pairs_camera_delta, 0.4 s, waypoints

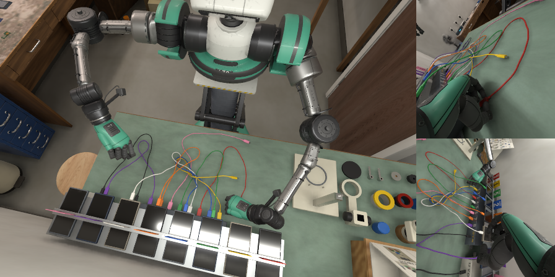R -295 53 720, -22 67 71, 80 54 -26, 15, tips 17 26 106, 18 68 108, 6 43 74, -10 40 66, -22 39 60. L 106 288 872, -13 51 85, 80 56 -22, 2, tips 18 -34 105, 18 -58 107, 7 -44 73, -10 -40 64, -21 -39 58. Base. Camera 909, 0 -42 -91

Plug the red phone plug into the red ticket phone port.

R: position x=+0 y=+0 z=+1 rotation rx=+0.5 ry=+0.1 rz=+0.0 grip=+1 thumb thumb_x=+1 thumb_y=+0 thumb_z=+0 index index_x=+0 index_y=+0 index_z=+0 middle middle_x=+0 middle_y=+0 middle_z=-1 ring ring_x=+0 ring_y=+0 ring_z=-1 little little_x=+1 little_y=+0 little_z=+0 | L: position x=+2 y=-3 z=-7 rotation rx=+0.3 ry=+0.1 rz=-0.3 grip=-2 thumb thumb_x=+1 thumb_y=-11 thumb_z=-5 index index_x=+2 index_y=+11 index_z=-5 middle middle_x=+0 middle_y=+0 middle_z=-4 ring ring_x=+0 ring_y=+0 ring_z=-4 little little_x=+0 little_y=-1 little_z=-4 | base forward=+0 left=+1 turn_left=+0.0
